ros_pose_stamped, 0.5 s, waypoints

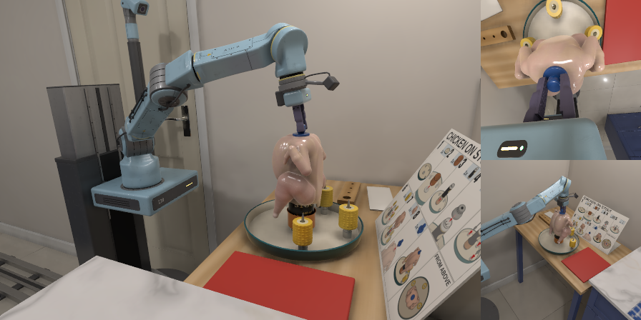R 726 -126 286, 18 1 -98, 1 -100 0, 20. Base. Camera 899 -835 401, -42 87 -26, 91 42 -5
pose: {position: {x: 0.7256, y: -0.1262, z: 0.2856}, orientation: {x: -0.996, y: -0.002, z: -0.093, w: 0.002}}
gripper: {position: 0.0200}
base: {forward: 0.0000, left: 0.0000, turn_left: 0.000}

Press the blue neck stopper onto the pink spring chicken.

pose: {position: {x: 0.7241, y: -0.1257, z: 0.2836}, orientation: {x: -0.996, y: -0.002, z: -0.092, w: 0.004}}
gripper: {position: 0.0003}
